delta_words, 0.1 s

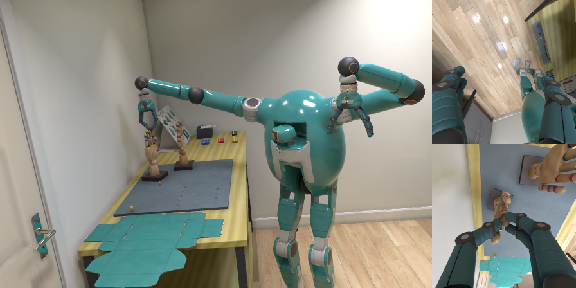R -398 420 2054, 5 100 -3, 100 -5 7, 3, tips 0 -11 145, 12 9 146, -12 9 146. L 453 382 1411, 0 100 0, -83 0 56, 126, tips 0 75 145, 12 -74 147, -12 -74 147. Base. Camera 1560, -3 26 97, 99 11 0

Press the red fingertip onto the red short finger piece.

R down 1 close 3t500505498i500494498m500498499 L right 0
